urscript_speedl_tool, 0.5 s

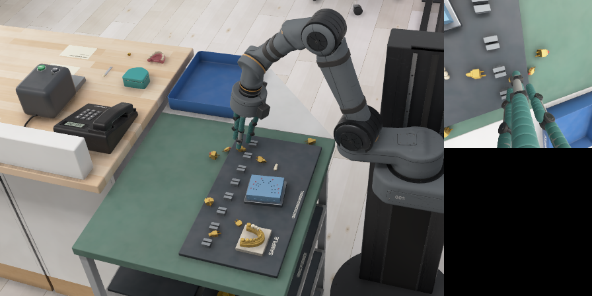R -51 1198 1384, -19 98 8, -96 -17 -24, 31. Base. Camera 1255, -6 66 75, 100 9 0

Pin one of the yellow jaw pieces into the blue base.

speedl(in_tool([0.011, -0.017, -0.003, 0.10, 0.05, 1.10]), a=5)
rq_move(193)
set_base([0.000, 0.000, 0.000])
